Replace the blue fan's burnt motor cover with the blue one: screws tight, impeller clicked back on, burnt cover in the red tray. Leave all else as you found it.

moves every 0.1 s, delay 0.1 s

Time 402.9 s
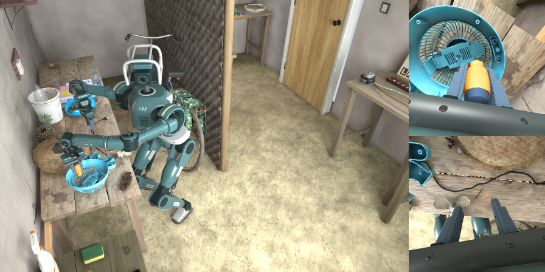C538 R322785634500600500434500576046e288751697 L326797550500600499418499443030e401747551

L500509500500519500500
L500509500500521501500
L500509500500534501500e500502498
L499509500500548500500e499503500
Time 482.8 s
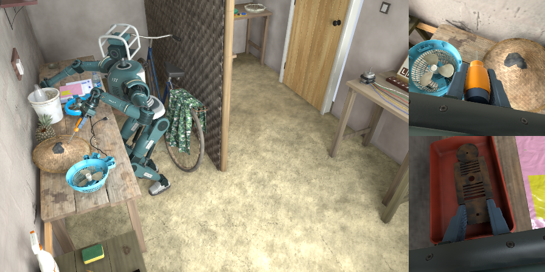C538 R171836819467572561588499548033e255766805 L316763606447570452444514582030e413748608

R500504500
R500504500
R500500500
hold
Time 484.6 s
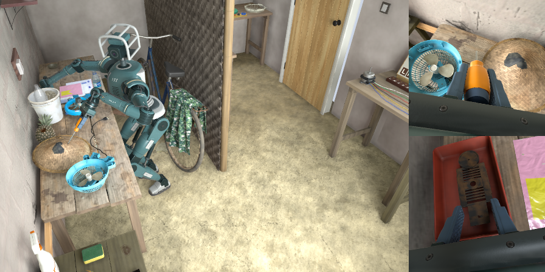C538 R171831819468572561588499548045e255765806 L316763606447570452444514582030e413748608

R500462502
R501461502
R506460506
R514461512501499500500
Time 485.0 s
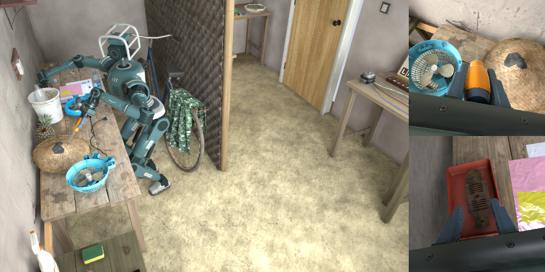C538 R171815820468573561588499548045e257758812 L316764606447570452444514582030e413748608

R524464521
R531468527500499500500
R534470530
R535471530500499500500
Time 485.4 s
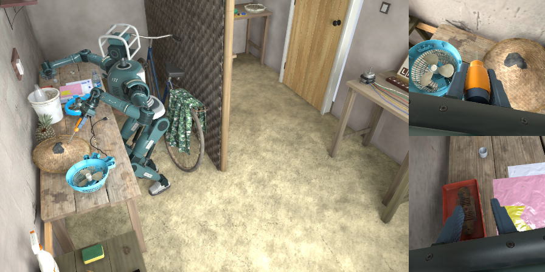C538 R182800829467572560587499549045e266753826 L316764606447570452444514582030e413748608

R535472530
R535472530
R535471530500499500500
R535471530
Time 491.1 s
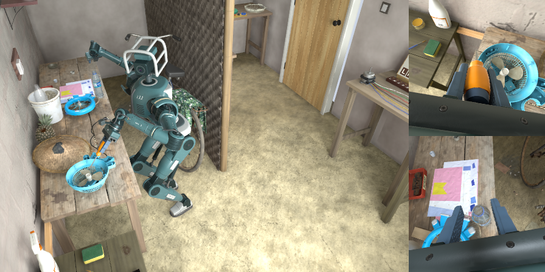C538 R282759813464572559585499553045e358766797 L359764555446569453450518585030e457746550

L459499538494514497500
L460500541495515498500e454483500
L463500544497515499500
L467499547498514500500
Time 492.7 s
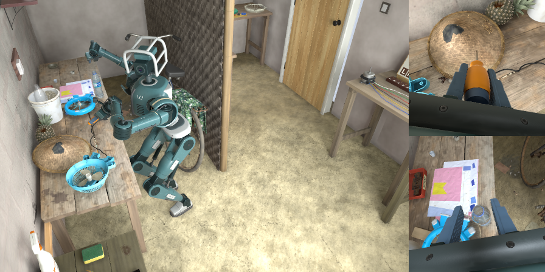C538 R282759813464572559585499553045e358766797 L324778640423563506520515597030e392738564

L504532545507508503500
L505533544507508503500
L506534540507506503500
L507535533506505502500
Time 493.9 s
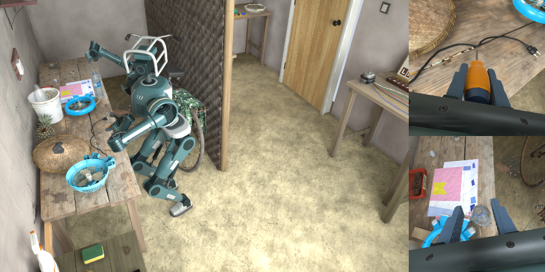C538 R282759813464572559585499553045e358766797 L333818674422555530536500593030e375775582

L502510502
hold
hold
hold
L500500500
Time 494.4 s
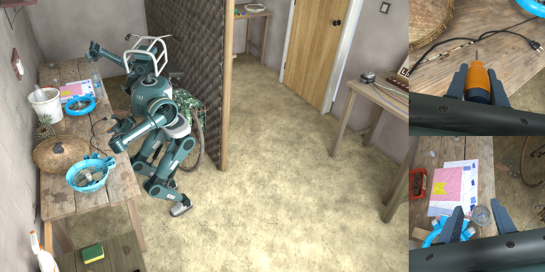C538 R282759813464572559585499553045e358766797 L334822674422555530536500593030e375778584

L500501500
L500502500
L500504500
L500505500
L500505500
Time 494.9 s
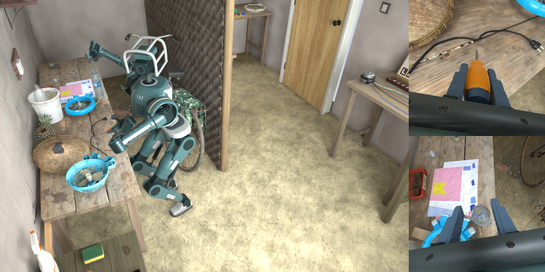C538 R282759813464572559585499553045e358766797 L334823674422555530536500593030e375779584

L500504500
L500505500
L500500500500500500500
hold
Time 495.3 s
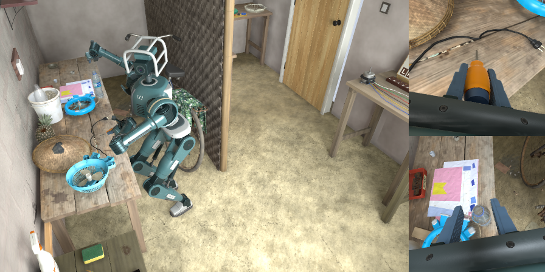C538 R282759813464572559585499553045e359766797 L334824674421553531536500593030e376780584

hold
hold
hold
hold
L501502500500500499509
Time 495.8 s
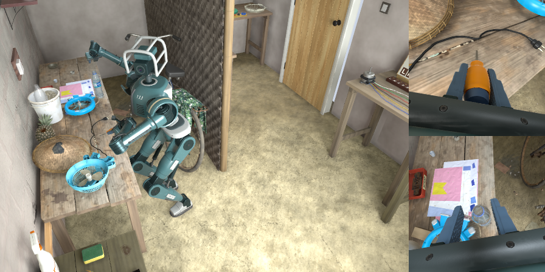C538 R282759813464572559585499553045e359766797 L334824674421554530536500593030e376780584

L503505499
L504508498
L505510498
L505510499
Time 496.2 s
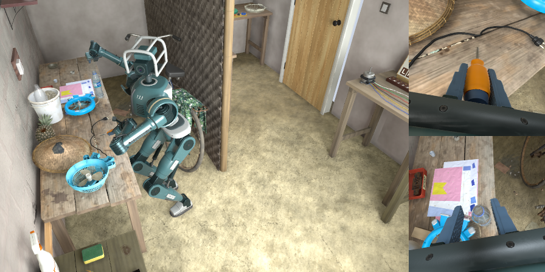C538 R282759813464572559585499553045e358766797 L335826674422554530536500593030e376781583

L504510499
L504511498
L504511498500500500497
L504511499500500500496
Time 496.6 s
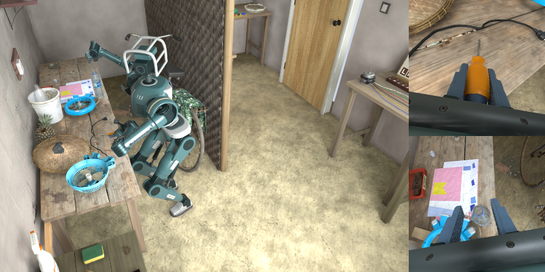C538 R282759813464572559585499553045e358766797 L337831673422554530536500593029e378784583

L503511499499500500509
L503510499
L502507499
hold
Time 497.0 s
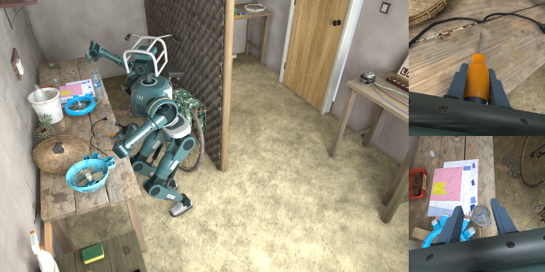C538 R282759813464572559585499553045e358766797 L338835673422554530536500593029e379786583

hold
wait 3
L500501500
L500502500
L500503500
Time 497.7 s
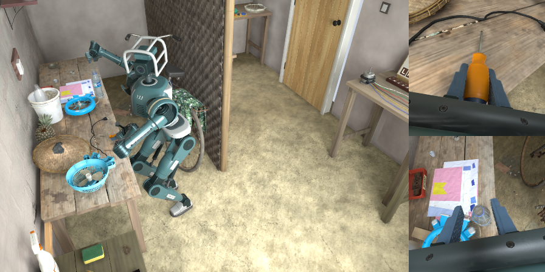C538 R282759813464572559585499553045e358766797 L338836673422554530536500593029e379787583

L500504500
L500505500
L500505500
L500505500
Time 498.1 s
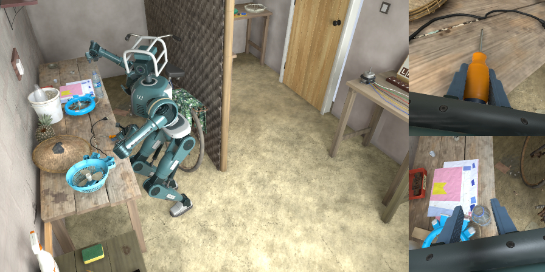C538 R282759813464572559585499553045e358766797 L338838673421554530536500593029e380788584

L500504500
L500500500
hold
hold
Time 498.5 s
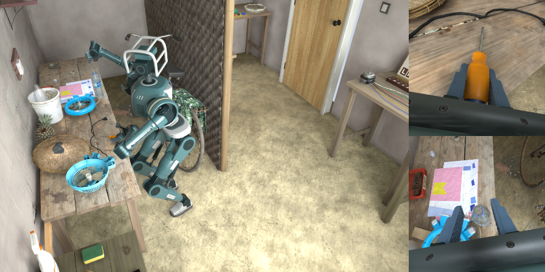C538 R282759813464572559585499553045e359766797 L338838673421554530536501593029e380788584

hold
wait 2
L500500500500500500510
L500500500500500500504
hold
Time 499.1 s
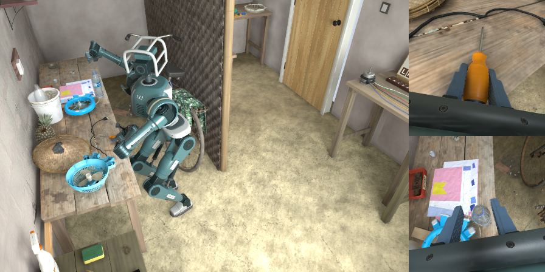C538 R282759813464572559585499553045e358766797 L338838673422554530536500593034e380788584

hold
hold
hold
hold
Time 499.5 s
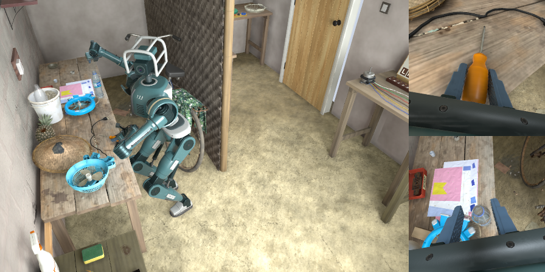C538 R282759813464572559585499553045e358766797 L338838673422554530536500593033e380788584

L500500500500500500519
hold
hold
hold
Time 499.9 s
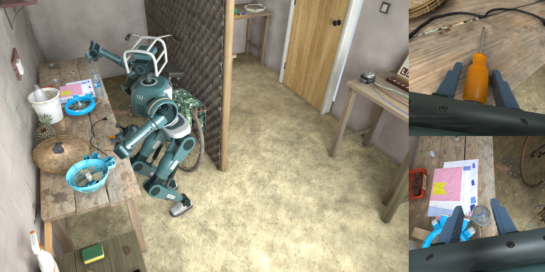C538 R282759813464572559585499553045e358766797 L338838673422554530536500593052e380788584

hold
hold
L500494500
L500487500
L500481500
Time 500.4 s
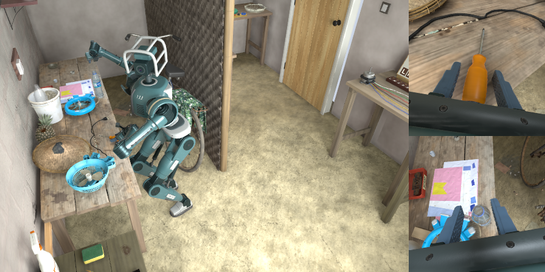C538 R282759813464572559585499553045e358766797 L338836673422554530536500593052e380788583

L500476500
L500469500
L500463500
L500459501
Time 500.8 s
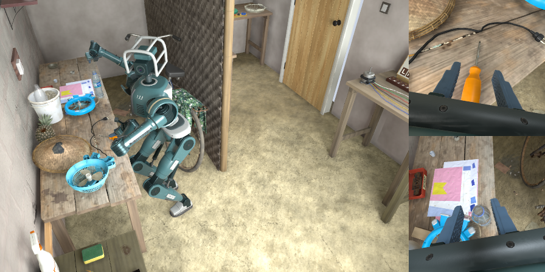C538 R282759813464572559585499553045e358766797 L338825673422554530536500593052e378782582

L500458501
L500463500
L500471500
L500483500
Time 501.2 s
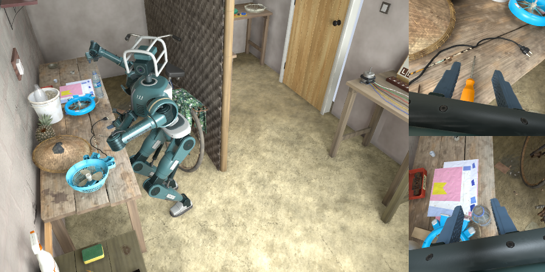C538 R282759813464572559585499553045e359766797 L338808673422554530536500593052e375772582

hold
hold
hold
hold
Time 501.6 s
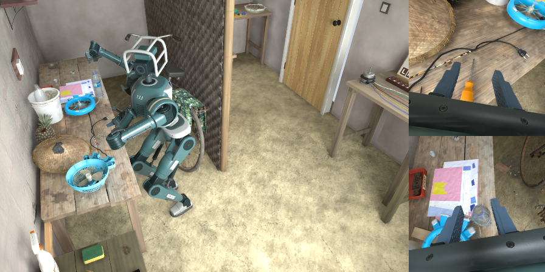C538 R282759813464572559585499553045e359766797 L338806673422554530536501593052e374769582

hold
hold
hold
hold
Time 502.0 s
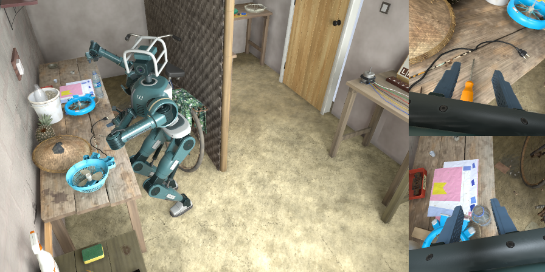C538 R282759813464572559585499553045e358766797 L338806673422554530536501593052e374769582

hold
hold
hold
hold
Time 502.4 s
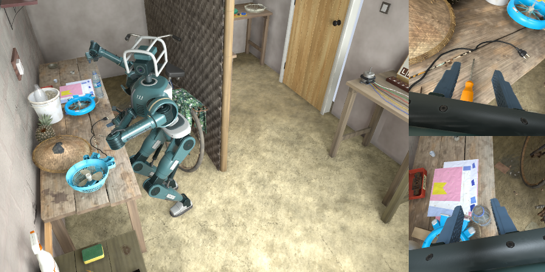C538 R282759813464572559585499553045e358766797 L338806673422554530536501593052e374769582

done
